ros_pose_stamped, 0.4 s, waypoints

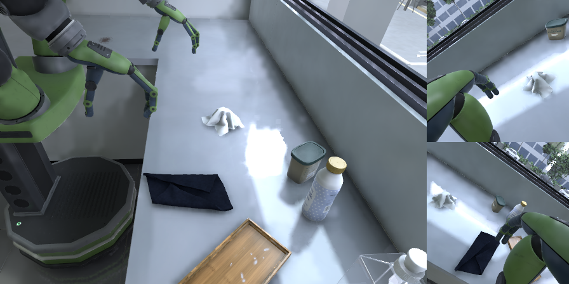R 459 -490 261, 0 0 -100, 100 3 0, 102, tips 15 -18 144, 23 99 144, 6 100 144. L 567 -37 221, 0 0 -100, -100 0 0, 118, tips 15 27 141, 23 -110 144, 6 -110 144. Camera 596 -985 587, 11 76 -64, 99 -9 6
right_pose: {position: {x: 0.4593, y: -0.4896, z: 0.2614}, orientation: {x: -0.697, y: -0.717, z: -0.001, w: 0.001}}
right_gripper: {position: 0.1023}
right_thumb: {thumb_x: 0.0152, thumb_y: -0.0178, thumb_z: 0.1436}
right_index: {index_x: 0.0231, index_y: 0.0993, index_z: 0.1438}
right_middle: {middle_x: 0.0061, middle_y: 0.0997, middle_z: 0.1437}
left_pose: {position: {x: 0.5675, y: -0.0366, z: 0.2215}, orientation: {x: -0.707, y: 0.707, z: 0.001, w: 0.000}}
left_gripper: {position: 0.1181}
left_thumb: {thumb_x: 0.0151, thumb_y: 0.0275, thumb_z: 0.1409}
left_index: {index_x: 0.0232, index_y: -0.1102, index_z: 0.1438}
left_middle: {middle_x: 0.0061, middle_y: -0.1103, middle_z: 0.1437}

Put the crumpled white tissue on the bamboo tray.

right_pose: {position: {x: 0.5240, y: -0.4214, z: 0.2247}, orientation: {x: -0.666, y: -0.746, z: -0.002, w: -0.001}}
right_gripper: {position: 0.0753}
right_thumb: {thumb_x: 0.0154, thumb_y: -0.0060, thumb_z: 0.1435}
right_index: {index_x: 0.0231, index_y: 0.0800, index_z: 0.1438}
right_middle: {middle_x: 0.0061, middle_y: 0.0806, middle_z: 0.1437}
left_pose: {position: {x: 0.5679, y: -0.0370, z: 0.2213}, orientation: {x: -0.707, y: 0.707, z: 0.001, w: 0.000}}
